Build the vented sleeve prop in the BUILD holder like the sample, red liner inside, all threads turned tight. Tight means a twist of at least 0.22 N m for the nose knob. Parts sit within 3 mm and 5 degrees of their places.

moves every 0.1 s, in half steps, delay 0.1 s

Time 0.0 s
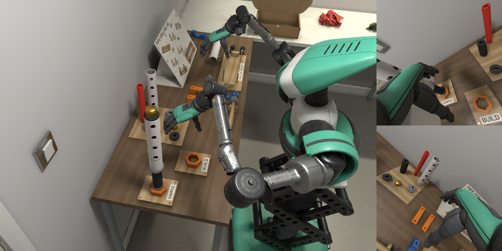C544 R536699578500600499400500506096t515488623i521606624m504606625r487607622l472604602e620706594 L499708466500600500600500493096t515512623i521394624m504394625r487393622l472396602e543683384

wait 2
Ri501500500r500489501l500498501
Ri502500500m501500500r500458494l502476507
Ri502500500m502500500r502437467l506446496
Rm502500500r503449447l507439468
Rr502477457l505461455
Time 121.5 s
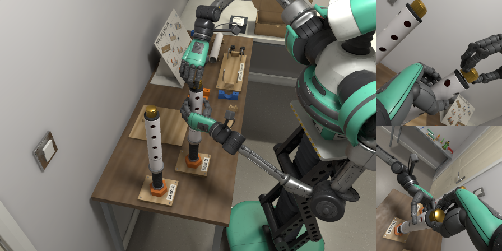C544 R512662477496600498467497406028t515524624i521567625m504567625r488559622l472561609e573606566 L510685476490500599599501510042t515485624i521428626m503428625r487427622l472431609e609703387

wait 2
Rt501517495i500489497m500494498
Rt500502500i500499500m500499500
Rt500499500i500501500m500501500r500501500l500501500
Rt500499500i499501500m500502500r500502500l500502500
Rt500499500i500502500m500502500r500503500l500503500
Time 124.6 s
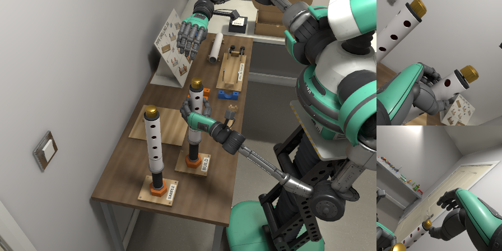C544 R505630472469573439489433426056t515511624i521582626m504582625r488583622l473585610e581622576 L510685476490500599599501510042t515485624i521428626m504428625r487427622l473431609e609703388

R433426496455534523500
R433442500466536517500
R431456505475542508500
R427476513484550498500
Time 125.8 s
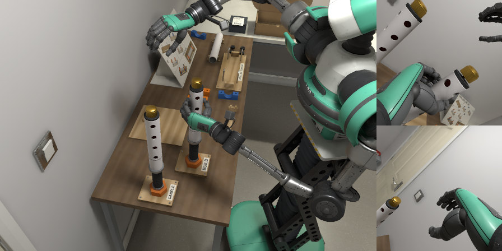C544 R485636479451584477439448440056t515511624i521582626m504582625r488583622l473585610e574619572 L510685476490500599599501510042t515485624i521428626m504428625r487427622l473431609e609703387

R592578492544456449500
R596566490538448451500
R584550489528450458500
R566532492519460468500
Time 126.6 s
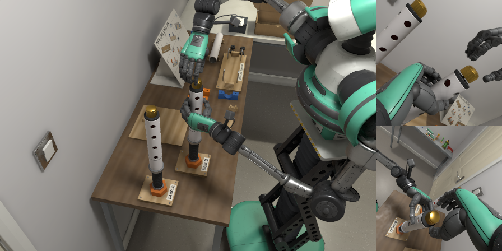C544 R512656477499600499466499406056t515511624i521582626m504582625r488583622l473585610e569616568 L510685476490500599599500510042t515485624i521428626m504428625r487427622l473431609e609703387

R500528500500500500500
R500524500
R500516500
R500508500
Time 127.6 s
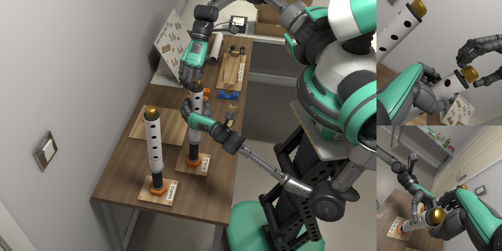C544 R512662477500600500466499406054t515513624i521581626m504581625r488582622l473585610e569617568 L510685476490500599599500510042t515485624i521428626m504428625r488428622l473431609e609703387

Rt500504500i500495500m500495500r500495500l500497499
Rt500504500i500495500r500494500
Rt500504500i500495500m500496500r500494499l500496500
Rt500504500i500496500m499496500r500494499l500494500
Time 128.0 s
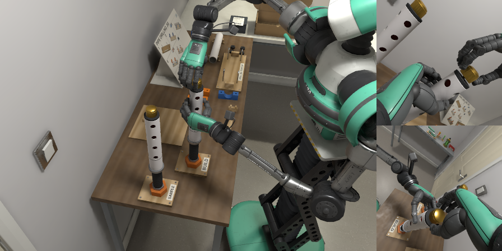C544 R512663477500600500466500406041t515518624i521575625m505574625r488575622l473579609e568617567 L510685476490500599599500510042t515485624i521429626m504428626r488428622l473431609e609703387

Rt500504500i500496500m499496500r500494500
Rt500504500i500495500m500496500l500495500
Rt500501500m500496500r500496500l500495500
Rt500499500i501500500m500496500r500495500l500495500
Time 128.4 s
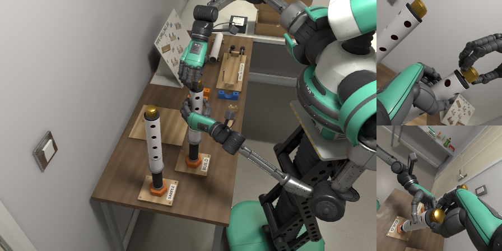C544 R512663477500600500466500406033t515522625i521570625m504570625r488568622l473573609e568617567 L510685476490500599599500510042t515485624i521429626m504428626r488428622l473431609e609703387

Ri500501500m500496500r500495500l500495500
Rm500498500r500495500l500495500
R502500499500504500500t501510498i499495499r500499500
R502500499500524500500t501516497i500492499m500498499
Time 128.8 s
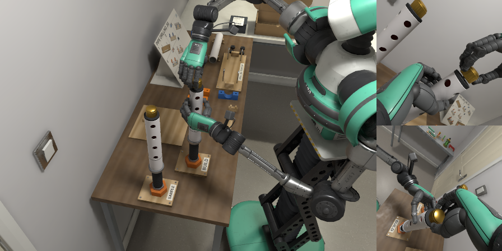C544 R512662477500600500466500406033t515520625i521570625m504566625r488562622l473567609e568617567 L510685476490500599599500510042t515485624i521429626m504428626r488428622l473431609e609703387

R500498500500548500500t501512498i500494499
R499498498500572500500t502512498i500494499m500497499
R499498498498588501500t502514497i499492498m500495498e507472495
R500498496498600501500t503516496i499491498
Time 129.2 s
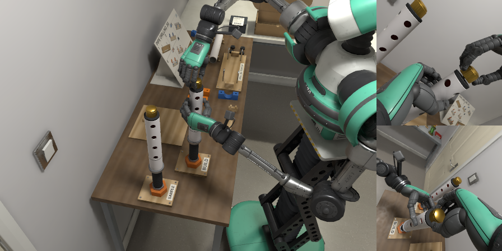C544 R512663477500600501440501420029t514523624i521568626m504568625r488562622l473565609e570616568 L510685476490500599599500510042t515485624i521429626m504428626r488428622l473431609e609703387

R498498496498606501500t503519495i499490497m501494498
R498498496500612500500t503521494i500488497e461444443
R497498497500614500500
R497498497501616502500m500493498e447436405
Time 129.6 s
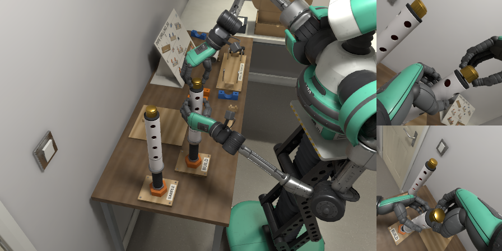C544 R512663477501600500402501480029t514524624i521568625m504567625r488562622l473565609e567607562 L510685476490500599599501510042t515485624i521429626m504428626r488428622l473431609e609703387

R497498497501616502500
R499498498500616500500e451460395
R500498500499616498500
R500498500501616497500t505520495e463484403
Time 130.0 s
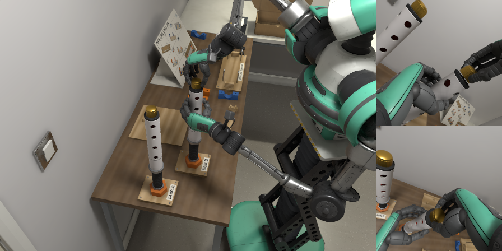C544 R511663477500600499417500556028t513524624i521568625m504567625r488562622l473565609e557597544 L510685476489500599599500511042t515485624i521428626m504428626r488428622l473431609e609703387

R500498500501614497500e476480406
R500498500502586499500
R501498497500544500500
R502498499
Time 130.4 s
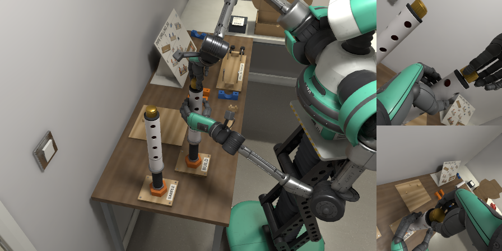C544 R511663477500600500477500597028t514524624i521568626m504567625r488562622l473565609e551594527 L510685476489500599599500511042t515485624i521428626m504428626r488428622l473431609e609703387

R503498501499502498500
hold
R499498498
Rt505519495
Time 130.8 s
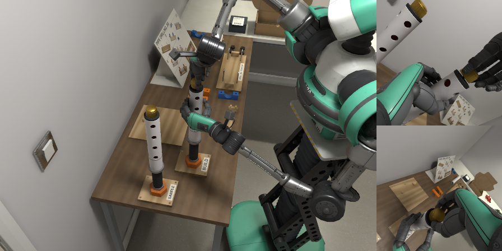C544 R511663477500600501483499598028t514525624i521568626m504567625r488562622l473565609e551594526 L510685476490500599599501510042t515485624i521428626m504428626r488428622l473431609e609703387

Rt502509498i499494499m500497499
R500498500498498501500t500499500i500501500m500501500
R500498500r500501500l500501500
R500498500499496498500t500499500i500501500m500502500r500502500l500502500
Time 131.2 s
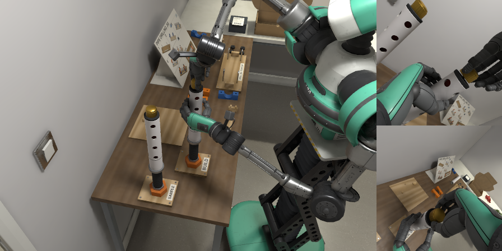C544 R511663477500600500482500598030t514524624i521569626m503568626r488562622l473565609e551594526 L510685476489500599599500511042t515485624i521428626m504428626r488428622l473431609e609703387

R500498500499484498500t500498500i500502500m500502500r500503500l500503500
R499498498500466500500t500497500i500503500m500503500r500504500l500504500e511490517
R502498499500436500500t501494500i500507500m500508500r500512500l500512500
R502500499500404500500m501508499r500512500l500511500
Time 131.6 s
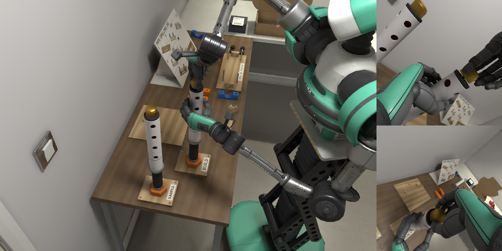C544 R511662477500600500471500596035t514521624i521572626m503571626r488565622l473568609e552594528 L510685476490500599599500510042t515485624i521428626m504428626r488428622l473431609e609703387

R504500498500382500500i500503499m501505499e536508591
R504500500500376500500m501500500
R503498501500376500500e551536611
R503498501500376500500m500499500
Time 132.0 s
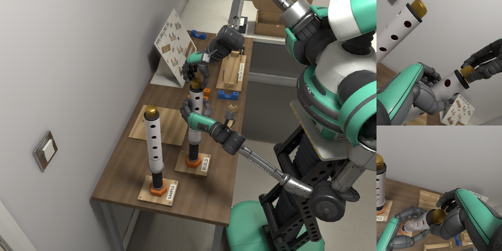C544 R511663477501600500413501550046t515517624i521577625m504578625r488577622l473579609e558595544 L510685476490500599599501510042t515485624i521428626m504428626r488428622l473431609e609703387

R503500501501380502500e552562598
R503500501498386501500
R501500502498392501500
R501502502498398501500
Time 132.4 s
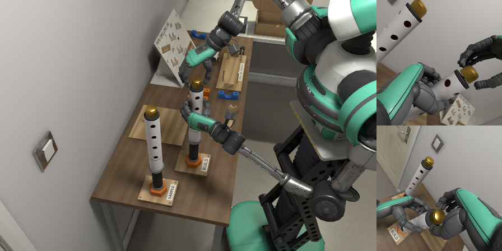C544 R512662477501600501405501469046t515516624i521577625m504577625r488577622l473579609e568606563 L510685476490500599599500510042t515485624i521429626m504428626r488428622l473431609e609703387

R499502503500400500500
R499500503499400498500e487546505
R499500503499398498500e468552490
R499502503499394498500
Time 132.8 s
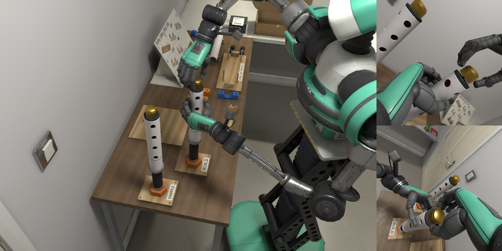C544 R512662477500600501449501414046t515516624i521577625m504577625r488577622l473579609e570616568 L510685476490500599599501510042t515485624i521429626m504428626r488428622l473431609e609703387

R501502502499386498500
R500500500499378498500
R500500500499376498500
R499500498499376498500e427500409
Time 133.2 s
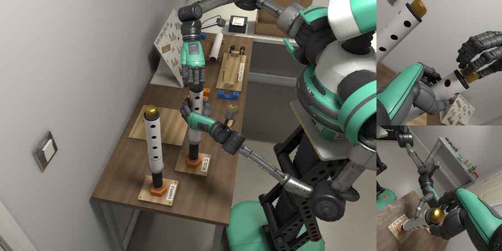C544 R512663478500600500524500403046t515516624i521577625m504577625r488577622l473579609e559622561 L510685476490500599599501510042t515485624i521428626m504428626r488428622l473431609e609703387

R499500498502376499500
R500498500502374499500e444484398
R500500500502374499500
R500498500502396499500e472480423
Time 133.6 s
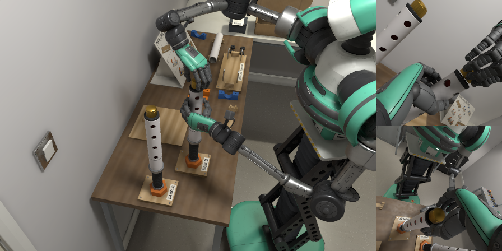C544 R511663478500600499590499456046t515516624i521577625m504577625r488577622l473579609e546622543 L510685476490500599599500510042t515485624i521428626m504428626r488428622l473431609e609703388

R500498500503442501500
hold
hold
hold
